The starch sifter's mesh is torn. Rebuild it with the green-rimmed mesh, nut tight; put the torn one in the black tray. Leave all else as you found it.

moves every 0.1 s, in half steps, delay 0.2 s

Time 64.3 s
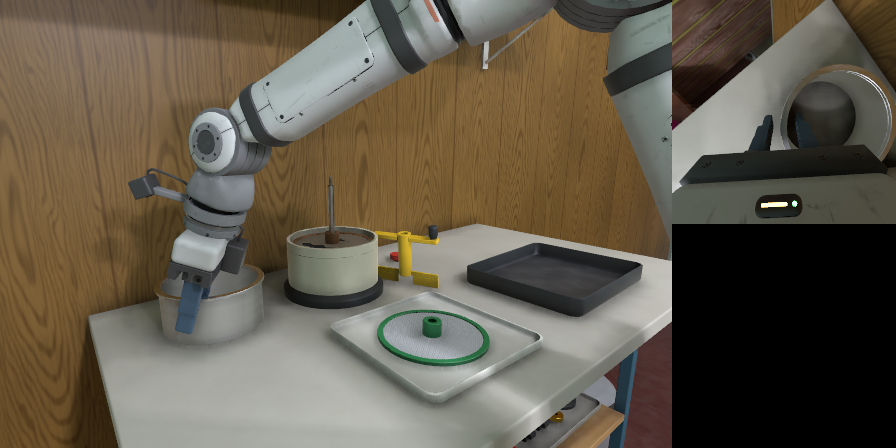C513 R455557368466594509501490600036e554472326

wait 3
R500476500
R500454502
R504432504500502502500
R512426512500504502500
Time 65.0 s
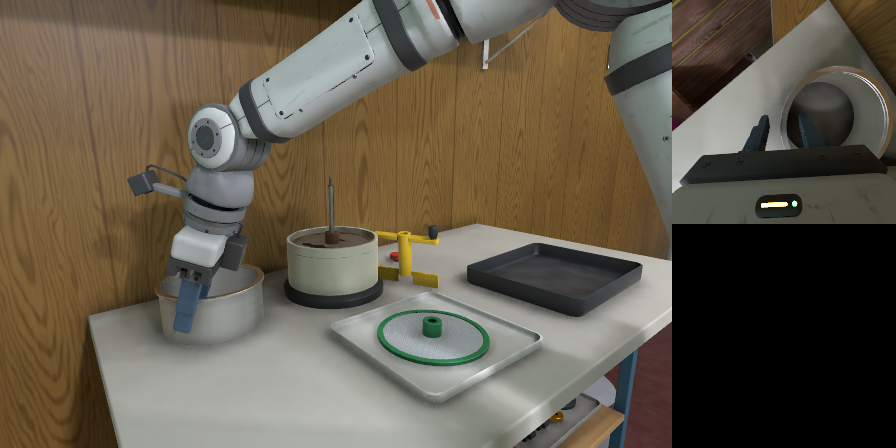C513 R455555368466594509501490600042e555471326

R527418529500506502500
R543420545498510504500
R554426558498514506500
R562434564498514506500
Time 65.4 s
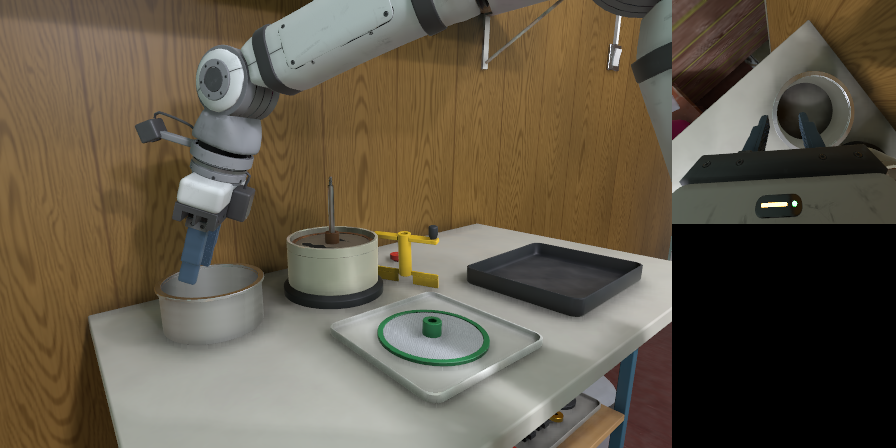C513 R459540371465593510504490599042e560469325

R566440568498514506500
R568446570498516506500
R568450570498516506500
R570454572498516508500
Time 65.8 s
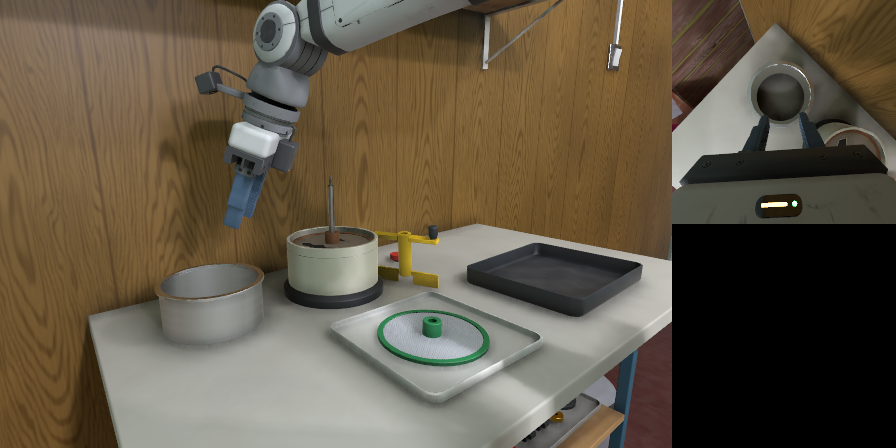C513 R472527384462592512515493599042e568467324

R572456574496516508500
R572460574496516508500
R570466574496516506500
R568472572498516506500
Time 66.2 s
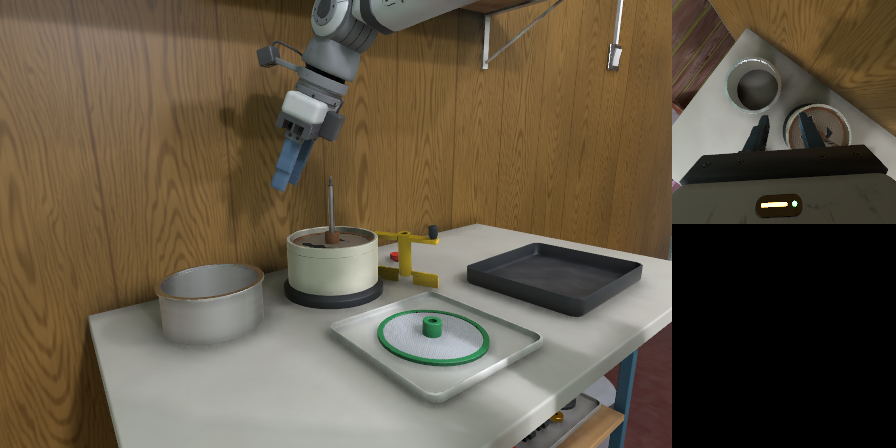C513 R486517398458590514526496597042e575466324

R556486558498512506500
R539498541500508504500
R519504521500506502500
hold
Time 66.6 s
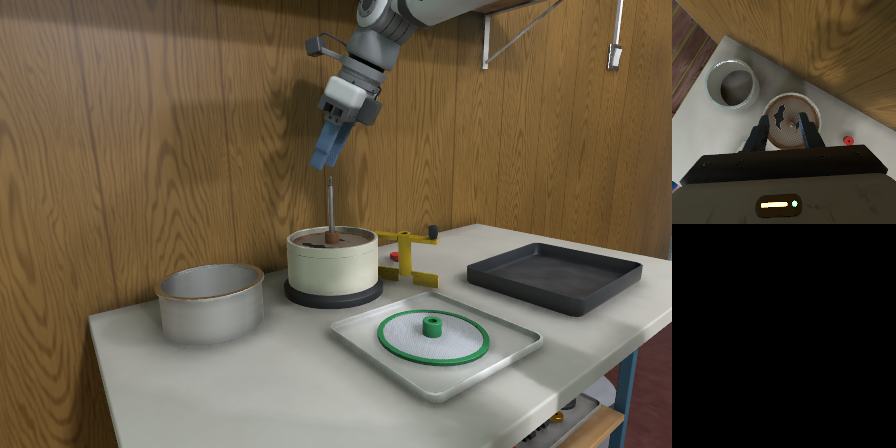C513 R498513411456588516534500594042e578466326

R502498500500500500500
hold
R500500500
hold
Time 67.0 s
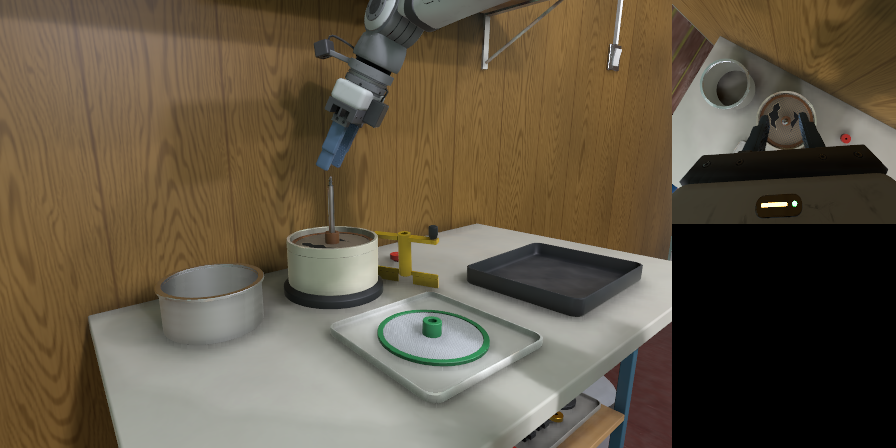C513 R500513413455588517536500593042e578466327

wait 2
R500522500
R500546500
R500568498
R500576498
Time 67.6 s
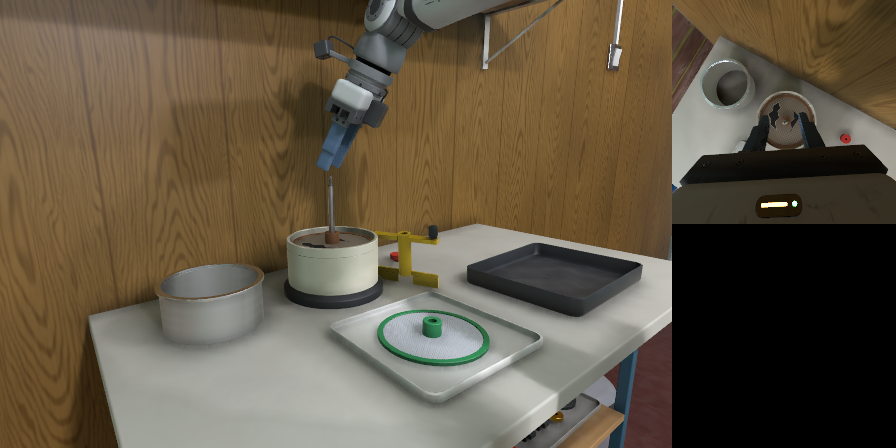C513 R500514413455588517536500593042e578466327

R500582498
R500582498
R502572498
R502558498
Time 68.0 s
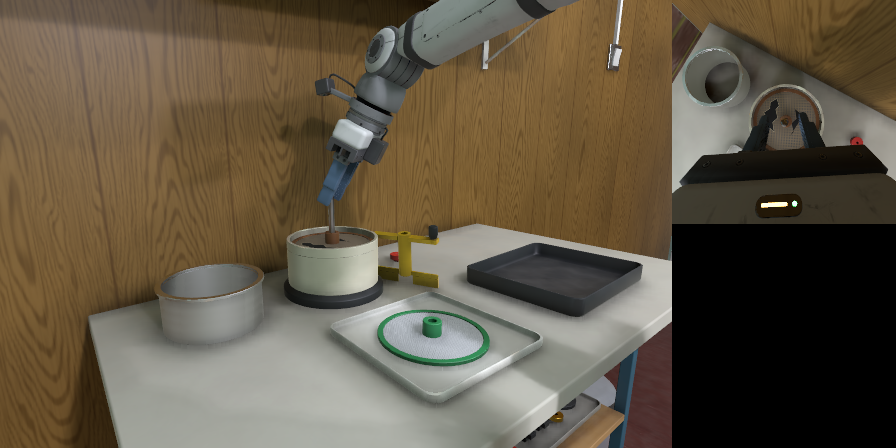C513 R500529413455588517536500593042e578466327

R502540500
R500526500
R500514500
hold
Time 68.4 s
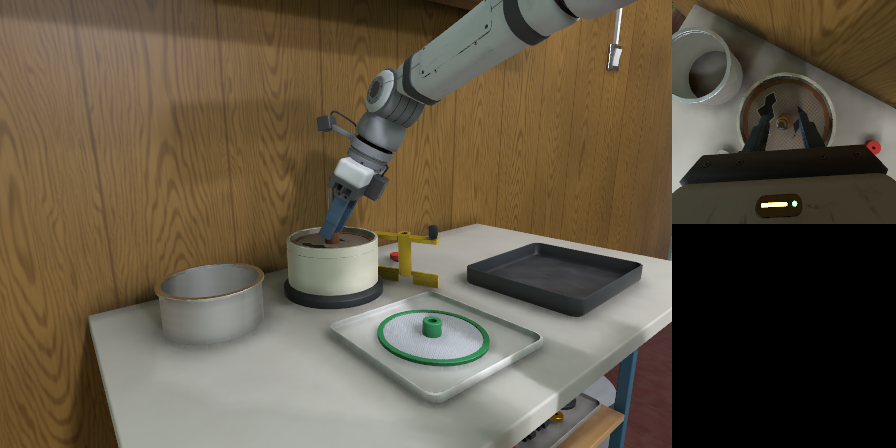C513 R500541413456588517536500593042e576467329

hold
hold
R500498500500500500475
hold
hold
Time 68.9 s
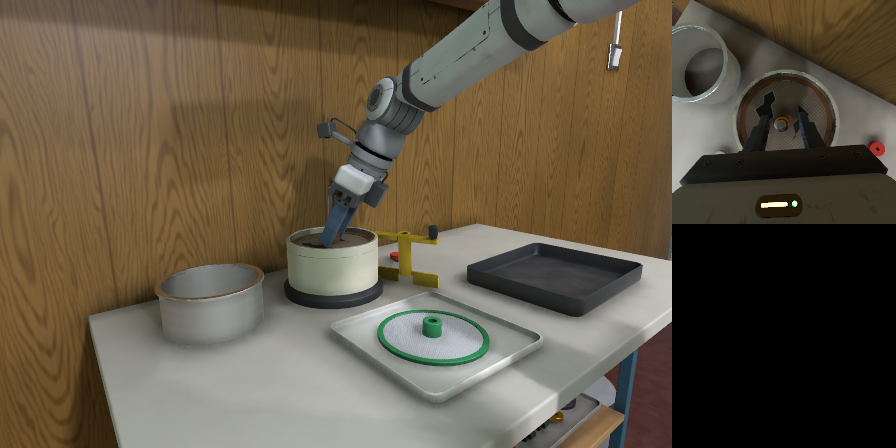C513 R500543413456588517536500593042e576467329

hold
hold
hold
hold
